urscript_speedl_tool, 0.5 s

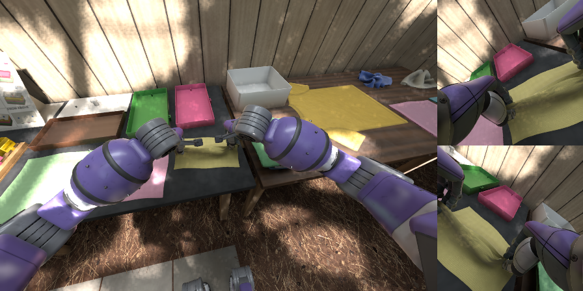R 43 425 353, 0 100 2, -21 -2 98, 2, tips 15 30 124, 21 45 124, 5 48 125, -12 47 122. L -135 427 318, 0 100 2, 20 2 -98, 2, tips 15 -43 121, 21 -58 124, 4 -61 124, -13 -58 122. Base. Camera 482, 0 78 63, 100 0 0

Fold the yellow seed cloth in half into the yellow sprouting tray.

speedl(in_tool([-0.001, 0.003, -0.071, 0.00, 0.00, 0.00]), a=5) # right
rq_move(255) # right
set_thumb([0.000, 0.000, 0.000]) # right
set_index([0.000, 0.000, 0.000]) # right
set_middle([0.000, 0.000, 0.000]) # right
set_ring([0.000, 0.000, 0.000]) # right
speedl(in_tool([0.000, -0.001, -0.073, 0.00, 0.00, 0.00]), a=5) # left
rq_move(255) # left
set_thumb([0.000, 0.000, 0.000]) # left
set_index([0.000, 0.000, 0.000]) # left
set_middle([0.000, 0.000, 0.000]) # left
set_ring([0.000, 0.000, 0.000]) # left
set_base([0.000, 0.000, 0.000])
